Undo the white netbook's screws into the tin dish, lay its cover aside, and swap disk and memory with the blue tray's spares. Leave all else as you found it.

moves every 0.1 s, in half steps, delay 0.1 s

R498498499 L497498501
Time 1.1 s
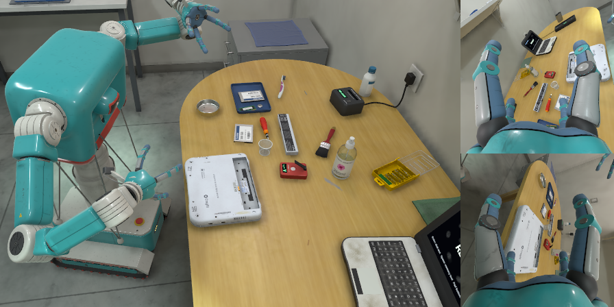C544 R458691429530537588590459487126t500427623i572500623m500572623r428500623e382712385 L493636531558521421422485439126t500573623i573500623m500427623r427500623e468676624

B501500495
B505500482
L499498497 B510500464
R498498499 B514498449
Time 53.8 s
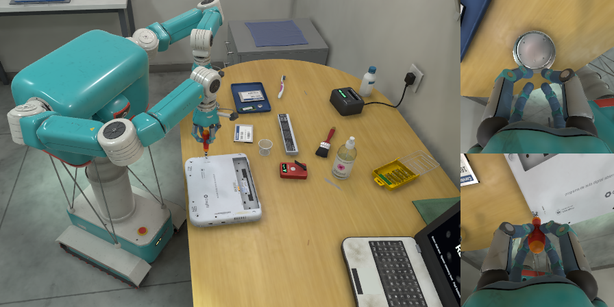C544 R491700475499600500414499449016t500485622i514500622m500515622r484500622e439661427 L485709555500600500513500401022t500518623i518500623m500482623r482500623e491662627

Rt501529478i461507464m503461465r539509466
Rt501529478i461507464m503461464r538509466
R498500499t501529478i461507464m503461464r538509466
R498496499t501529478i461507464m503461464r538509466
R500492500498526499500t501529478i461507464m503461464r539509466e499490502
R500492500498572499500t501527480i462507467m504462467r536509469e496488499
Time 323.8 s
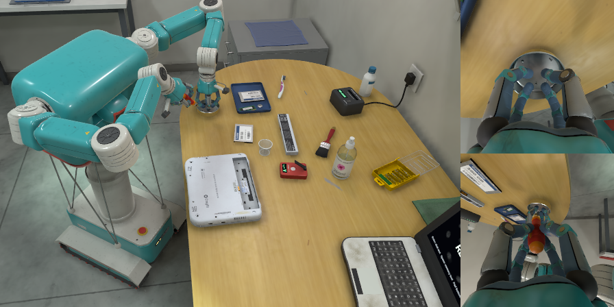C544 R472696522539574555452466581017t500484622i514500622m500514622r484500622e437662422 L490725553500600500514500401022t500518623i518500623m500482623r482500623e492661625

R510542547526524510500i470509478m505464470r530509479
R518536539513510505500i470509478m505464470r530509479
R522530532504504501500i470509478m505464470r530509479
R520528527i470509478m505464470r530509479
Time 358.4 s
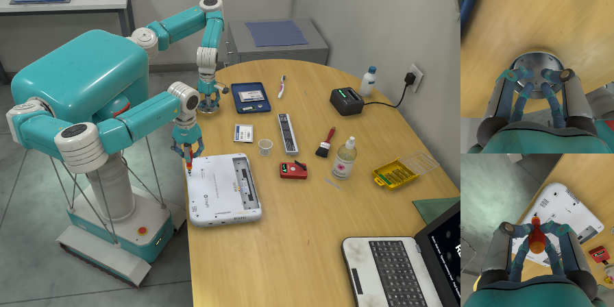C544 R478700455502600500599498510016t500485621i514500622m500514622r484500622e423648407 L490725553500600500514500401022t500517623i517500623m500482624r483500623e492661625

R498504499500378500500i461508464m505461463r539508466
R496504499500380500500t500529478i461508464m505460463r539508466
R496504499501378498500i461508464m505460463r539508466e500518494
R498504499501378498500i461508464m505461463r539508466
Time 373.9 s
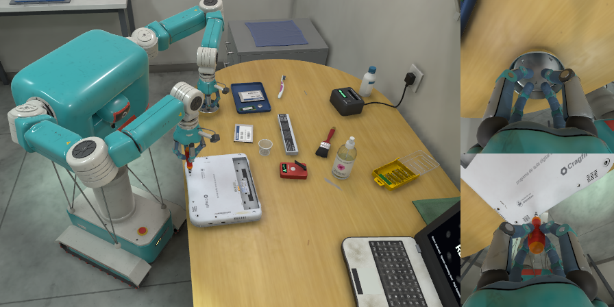C544 R478700455498600500406498467016t500484622i514500622m500514622r484500622e427659407 L490725553500600500514500401022t500517623i517500623m500482624r483500623e492661625

Ri461507464m505461464r539508466
R500500500i461507464m505461464r539508466
R498494499500508500500i461507464m505461464r539508466
R497494501500548500500i461507464m505461464r539508466
R497494501500592500500i461507464m505461464r539508466
R497496503499612502500t500526482i466508473m506465472r534509474e496488499
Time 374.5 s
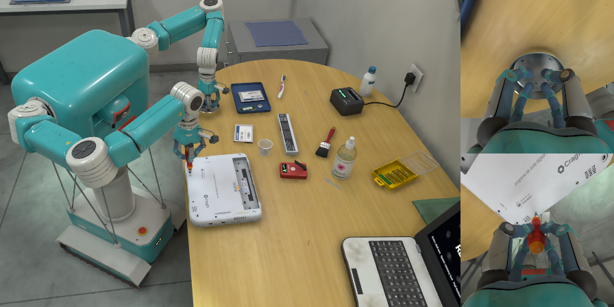C544 R478700455498600500402498481016t500484622i514500622m500514622r484500622e426659407 L490725553500600500514500401022t500517623i517500623m500482624r483500623e492661625

R497496503499616502500t500525483i467508474m506466473r533509475
R497496501500616500500t500528480i464508469m505461465r537508470
R497498501500618500500t500530477i461507464m504458456r539508466e493484497
R499496502500618500500i461507464m504459458r539508466
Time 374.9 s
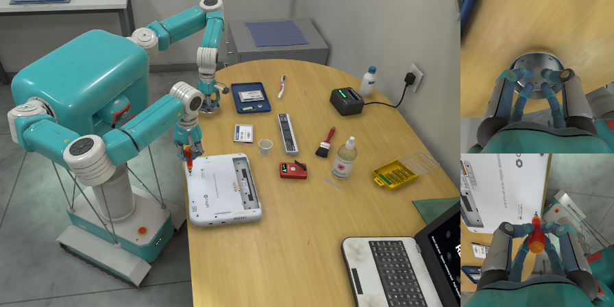C544 R478700455498600502421498561017t500484622i514500622m500514622r484500622e425657406 L490725553500600500514500401022t500517623i517500623m500482624r483500623e492661625

R499496504500618500500i461507464m505461464r539508466
R499498504499618502500i461507464m505462465r539508465
R499496502499618502500i461507464m505461464r539508466e497482503
R499496502500618500500i461507464m505460462r539508466
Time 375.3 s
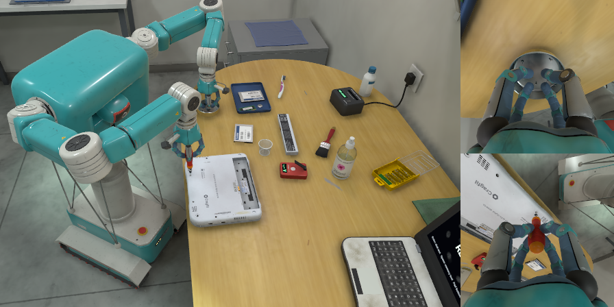C544 R478700455500600502496498600016t500484622i514500622m500514622r484500622e424654406 L490725553500600500514500401022t500517623i517500623m500482624r483500623e492661625

R499496502500618500500i461507464m505460462r539508466e493478502
R500498500500616500500i461507464m505460463r539508466
R502496501500616500500i461507464m505461463r539508466
R499496502500618500500i461507464m505461463r539508466
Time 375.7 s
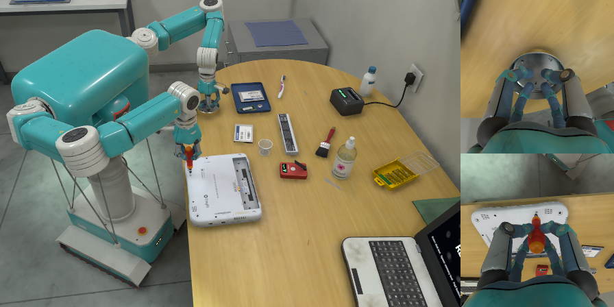C544 R479700455502600501574498567016t500484622i514500622m500514622r484500622e423649407 L490725553500600500514500401022t500517623i517500623m500482624r483500623e492661625

R499496502500618500500i461507464m505460463r539508466e497478507
R500498500502618501500i461507464m505460463r539508466
R500498500502618501500i461507464m505460463r539508466
R500498500499618502500i461507464m505460463r539508466e500482511
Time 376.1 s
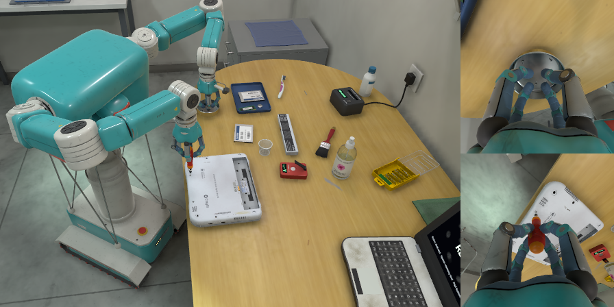C544 R479699455502600499599497487016t500484622i514500622m500514622r484500622e423645408 L490725553500600500514500401022t500517623i517500623m500482624r483500623e492660625

R500496500499616502500i461507464m505460463r539508466
R498496499500618500500i461507464m505460463r539508466e498476512
R498498499500618500500i461507464m505460463r539508466
R498496499500618500500i461507464m505460463r539508466
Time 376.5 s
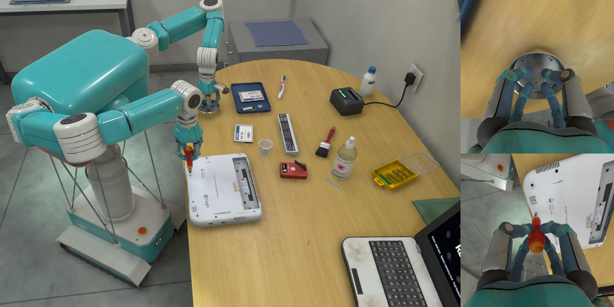C544 R479700455501600498553498415016t500484622i514500622m500514622r484500622e423641410 L490725553500600500514500401022t500517623i517500623m500482624r483500623e492661625

R498496499500610500500i461507464m505460463r539508466
R498496499500570500500i461507464m505460463r539508466e497484507
Ri461507464m505460463r539508466
Rt500528479i463508468m505462467r537509469
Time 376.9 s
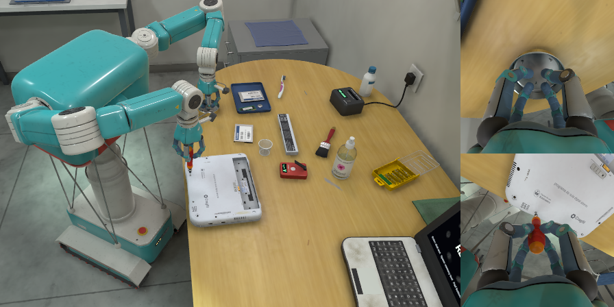C544 R479700454499600498483498401016t500484622i514500622m500514622r484500622e422638412 L490725553500600500514500401022t500517623i517500623m500482624r483500623e492661625

Rt500524485i469509477m506468476r531510478
Rt500523486i470509478m506468476r530509480
R497500501i470509478m506465471r530509480
R497502501i470509478m506464470r530509479
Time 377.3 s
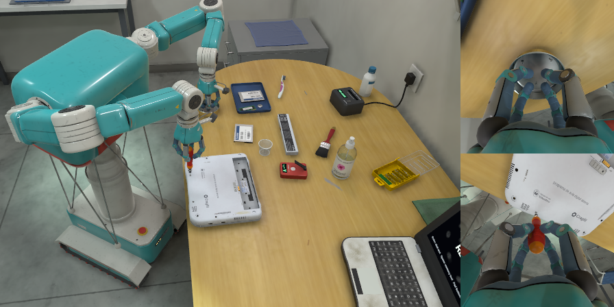C544 R479700455499600498482498402017t500484622i514500622m500514622r484500622e422637412 L490725553500600500514500401022t500517623i517500623m500482624r483500623e492661625

R498504499t500523485i470509478m506465471r530509479
R498506499500494500500t500525484i468508476m506463469r532509477
R499506502500452500500i468508476m506463469r532509477
R499506502498408499500t500527480i465508471m505461463r535508472
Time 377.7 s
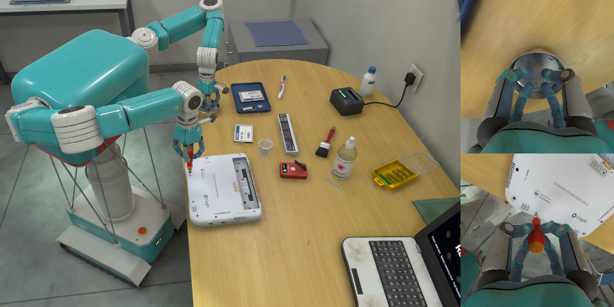C544 R479700455500600498487498401017t500484622i514500622m500514622r484500622e422637412 L490725553500600500514500401022t500517623i517500623m500482624r483500623e492660625

R499506502498386499500t500530477i462507466m504459458r538508467e505522491
R497506501500382500500t500531476i461506464m504459459r540507465
R497506501500380500500i461506464m505461464r539507466
R498506499500380500500i461507464m505462465r539507465e504522491
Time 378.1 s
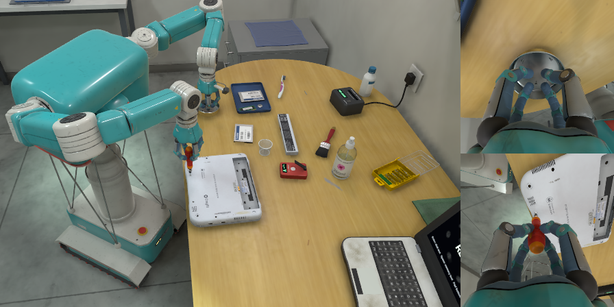C544 R479700455502600498564498423016t500484622i514500622m500514622r484500622e423641410 L490725553500600500514500401022t500517623i517500623m500482624r483500623e492660625

R497506501500380500500i461507464m505461464r539507465
R496504500500378500500i461507464m505460463r539507466
R496504499498380499500i461507464m505460463r539507466
R497504501498380499500i461507464m505461463r539507465e501520492
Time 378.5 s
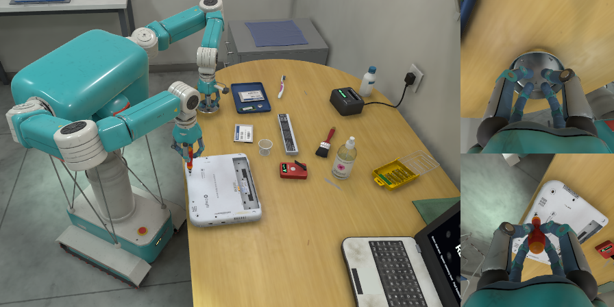C544 R479700455503600500600497499016t500484622i514500622m500514622r484500622e423646408 L490725553500600500514500401022t500517623i517500623m500482624r483500623e492660625

R497504501500380500500i461507464m505461463r539507465
R498504499500380500500i461507464m505461463r539507465
R498504499500380500500i461507464m505461463r539507465e502520494
R498504499498378499500i461507464m505461463r539507465
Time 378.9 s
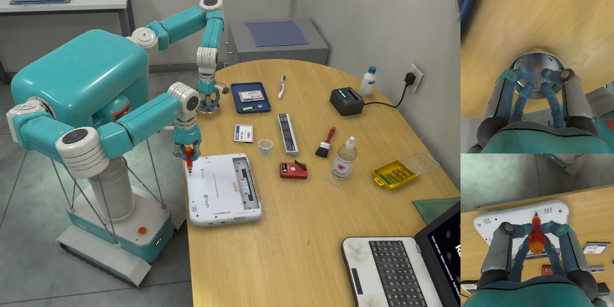C544 R478700455502600502565497576016t500484622i514500622m500514622r484500622e423650406 L490725553500600500514500401022t500517623i517500623m500482624r483500623e492660625

R498504499498380499500i461507464m505461463r539507465
R496504499500380500500i461507464m505461463r539507465e501516496
R498504499500378500500i461507464m505461463r539507465
R499504497500380500500i461507464m505461463r539507465
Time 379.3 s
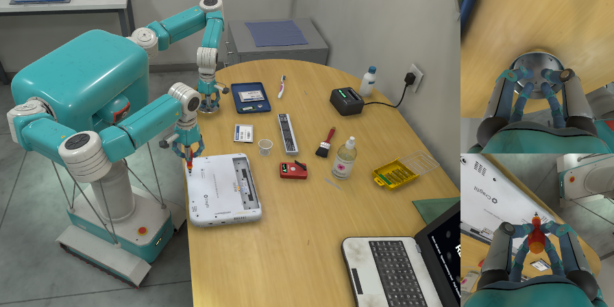C544 R478700455500600502483498599016t500484622i514500622m500514622r484500622e424653406 L490725553500600500514500401022t500517623i517500623m500482624r483500623e492661625

R499504497500380500500t500530477i461507464m505461464r539508466
R499504497501380498500i461507464m505461464r539508466e504514500
R500504500501380498500i461507464m505461463r539508465
R500504500498380499500i461507464m505460463r539508465
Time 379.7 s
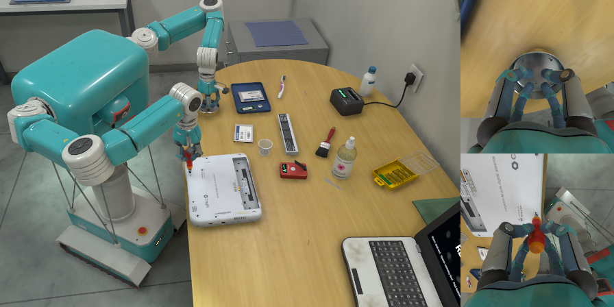C544 R478700455498600502414498550016t500484622i514500622m500514622r484500622e425656406 L490725553500600500514500401022t500517623i517500623m500482624r483500623e492661625

R500504500498380499500i461507464m505461463r539508465
R500504500500388500500i461507464m505461464r539508466e504512501
R500504500500428500500i461507464m505461464r539508466
R498504499500472500500i461507464m505461463r539508465
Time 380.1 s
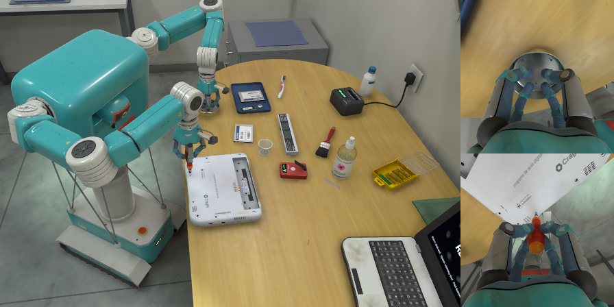C544 R479700455498600500404498472016t500484622i514500622m500514622r484500622e426659407 L490725553500600500514500401022t500517623i517500623m500482624r483500623e492660625

R497504501i461507464m505461463r539508465
Ri461507464m505461463r539508466
Ri461507464m505461463r539508465
R499500502i461507464m505461463r539508465
R497494501500508500500i461507464m505461463r539508465
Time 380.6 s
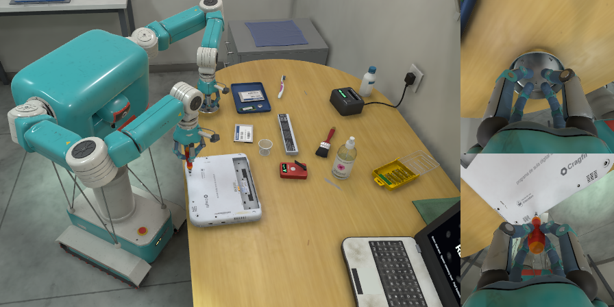C544 R478700455498600500406498467016t500484622i514500622m500514622r484500622e426659407 L490725553500600500514500401022t500517623i517500623m500482624r483500623e492660625

R497494501500548500500i461507464m505461463r539508466
R497494501500590500500i461507464m505460463r539508466e496486499
R497496501499612502500t500526482i466508473m506465471r534509474
R497496501500616500500t500525483i467508474m506466473r533509475
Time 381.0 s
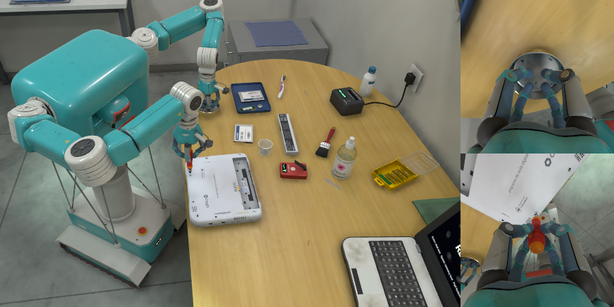C544 R478700455498600501401498511016t500484622i514500622m500514622r484500622e426658407 L490725553500600500514500401022t500517623i517500623m500482624r483500623e492660625

R497498501500618500500t500528480i464508469m505461465r537509471
R497496501502618501500t500530477i461507464m504458456r539508466e493484497
R499496504502618501500i461507464m504459458r539508465
R499496504499616502500i461507464m505461463r539508465
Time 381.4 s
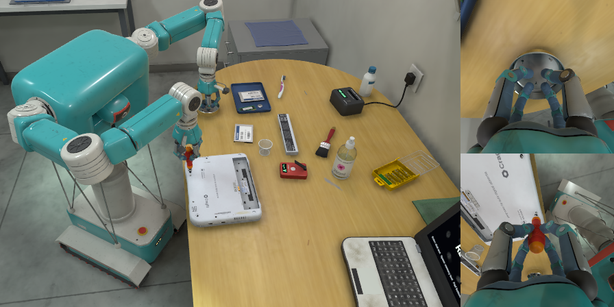C544 R478700455499600502445498584016t500484622i514500622m500514622r484500622e425655406 L490725553500600500514500401022t500517623i517500623m500482624r483500623e492661625

R497496501499618502500i461507464m505462465r539508465
R499496502500618500500i461507464m505461464r539508466e494482500
R499496502500618500500i461507464m505460462r539508466
R499498502499618502500i461507464m505460462r539508466
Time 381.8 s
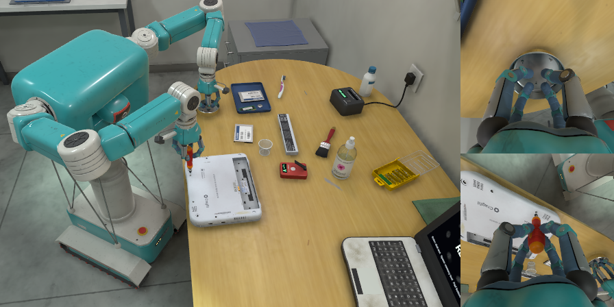C544 R478699455501600502529498596016t500484622i514500622m500514622r484500622e424652406 L490725553500600500514500401022t500517623i517500623m500482624r483500623e492660625

R499498502499618502500i461507464m505460462r539508465e496480505
R501498503500618500500i461507464m505461463r539508465
R499496502500618500500i461507464m505461463r539508465
R500498500500618500500i461507464m505460463r539508466e499480508
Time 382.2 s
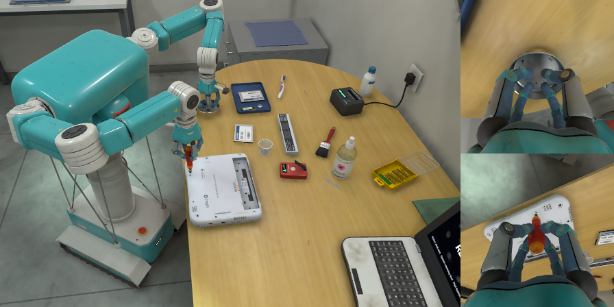C544 R479700455502600501592498540016t500484622i514500622m500514622r484500622e423648407 L490725553500600500514500401022t500517623i517500623m500482624r483500623e492661625

R500496500500618500500i461507464m505460462r539508465
R500496500500618500500i461507465m505460463r539508466
R500498500500618500500i461507464m505461463r539508465e498480510
R500498500500618500500i461507464m505460463r539508466
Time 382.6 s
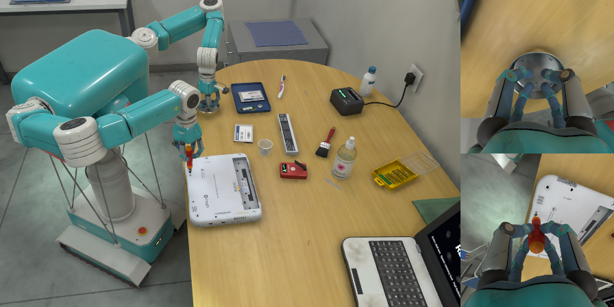C544 R479700455502600499589498455016t500484622i514500622m500514622r484500622e423644409 L490725553500600500514500401022t500517623i517500623m500482624r483500623e492660625

R498496499500616500500i461507465m505460463r539508466
R498496499500618500500i461507465m505460463r539508466e498478512
R498496499500618500500i461507464m505460463r539508466
R498496499500610500500i461507464m505460463r539508466
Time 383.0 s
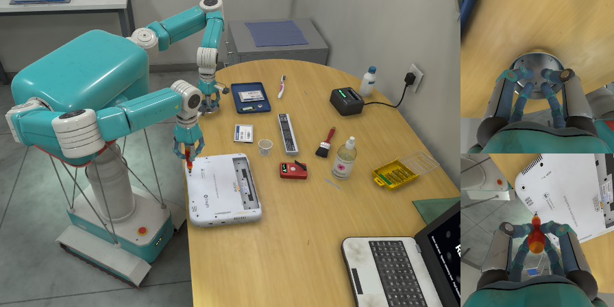C544 R479699455500600497523497403016t500484622i514500622m500514622r484500622e422639411 L490725553500600500514500401022t500517623i517500623m500482624r483500623e492661625

R498498499500570500500i461507464m505460463r539508465
Ri461507465m505460463r539508466
Rt500528479i463508468m505462467r537509469
R498496499500500500500t500524485i469509477m506468476r531510478
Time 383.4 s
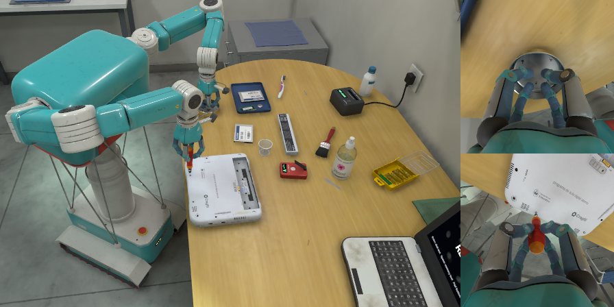C544 R479699455499600498482498402016t500484622i514500622m500514622r484500622e422637412 L490725553500600500514500401022t500517623i517500623m500482624r483500623e492661625

Rt500523485i470509478m506468475r530510479
R499500502i470509478m506465471r530510479
R499502502i470509478m506465471r530510479
R499504502i470509478m506465471r530509479
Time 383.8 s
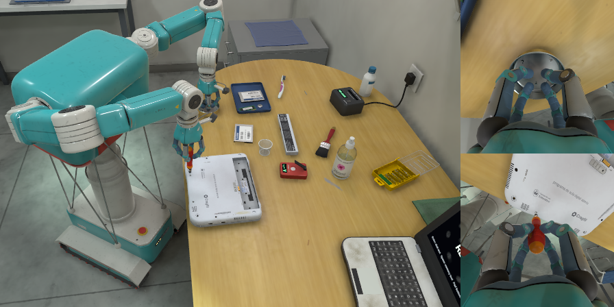C544 R479700455499600498481498402017t500484622i514500622m500514622r484500622e422637412 L490725553500600500514500401022t500517623i517500623m500482624r483500623e492661625

R498506499500492500500t500524484i468508476m506463469r532509477e500500500
R497506501500452500500i468508476m506463469r532509477e501506496
R497506501500408500500t500527481i465508471m505461464r535508473
R499506502500384500500t500529478i462507466m505459460r538508468
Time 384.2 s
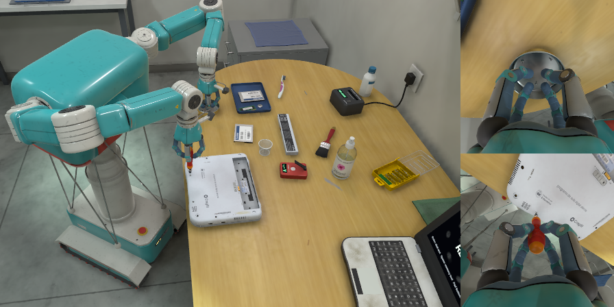C544 R479700455500600498505498400017t500484622i514500622m500514622r484500622e422637412 L490725553500600500514500401022t500517623i517500623m500482624r483500623e492660625

R498506499500382500500t500530476i461506463m505459459r539507465e502524488
R497506501500380500500i461506464m505460463r539507466
R497504501500380500500i461507464m505461465r539507465
R497504501500378500500i461507464m505461465r539507466e504522491
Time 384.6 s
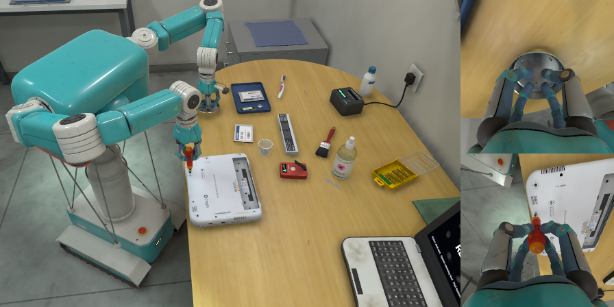C544 R479700455502600499579498439016t500484621i514500622m500514622r484500622e422642410 L490725553500600500514500401022t500517623i517500623m500482624r483500623e492661625

R496504500500380500500i461507464m505461464r539507466
R496504500500380500500i461507464m505460463r539507466
R496504500500380500500i461507464m505461463r539507465e500522489
R496504500498378499500i461507464m505461464r539507466
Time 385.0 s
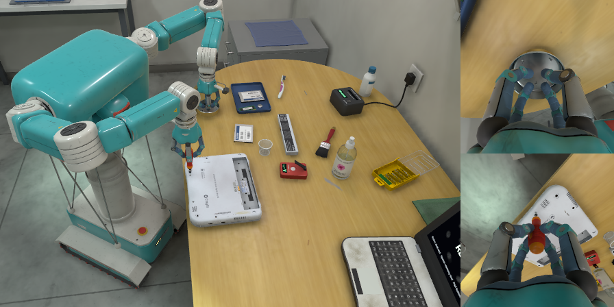C544 R479700455502600501598498521016t500485621i514500622m500514622r484500622e423647408 L490725553500600500514500401022t500517623i517500623m500482624r483500623e492660625

R496504499498380499500t500530477i461507464m505461464r539507466
R498504499500380500500i461507464m505461464r539507466e504522495
R498504499500380500500i461507464m505461464r539507466
R498504499500380500500i461507464m505461464r539507465
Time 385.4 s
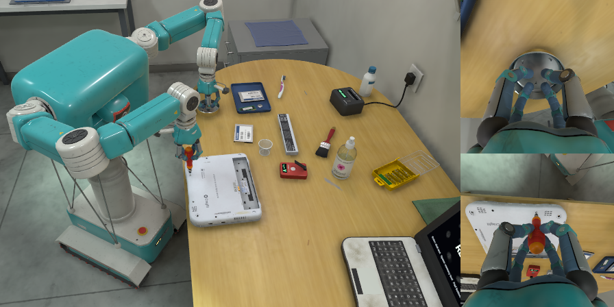C544 R478700455501600502547497588016t500485621i514500622m500514622r484500622e423650406 L490725553500600500514500401022t500517623i517500623m500482624r483500623e492661625

R499504497500380500500i461507464m505461463r539508465e503518497
R499504497500380500500i461507464m505461464r539508466
R498504499498378499500i461507464m505461464r539508465
R498504499499380497500i461507464m505461464r539508465e507516503
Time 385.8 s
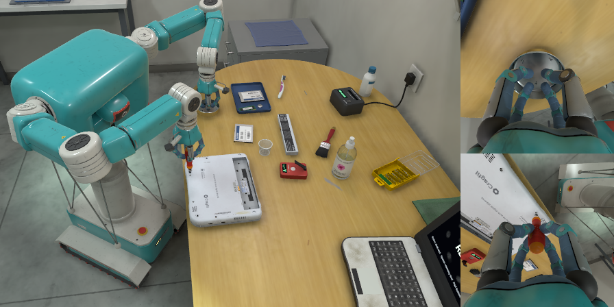C544 R478700455499600502462497592016t500485621i514500622m500514622r484500622e424654406 L490725553500600500514500401022t500517623i517500623m500482624r483500623e492660625

R499504497500380500500i461507464m505461464r539508465
R501504498500380500500i461507464m505461464r539508465
R500504500500380500500i461507464m505461464r539508466e504510501
R500504500501382498500i461507464m505461464r539508465
